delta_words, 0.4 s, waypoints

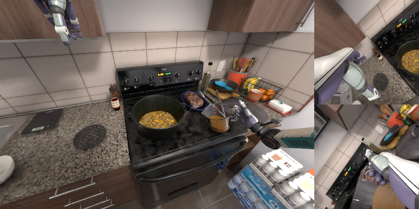R 409 396 490, -90 -10 43, 43 1 90, 0, tips 54 100 78, 21 37 75, 5 32 68, -11 33 70, -28 46 82. L -227 30 348, 0 100 0, 31 0 -95, 93, tips 15 10 122, 21 -103 119, 4 -105 123, -13 -106 119, -28 -102 98. Camera 1475, 0 60 80, 100 0 0

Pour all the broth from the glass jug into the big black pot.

R left 14 up 15 away 11 tipnear 1 ccw 1t500500500i501500494m500500491r500500495l500497497 L left 1 near 1 tipaway 0
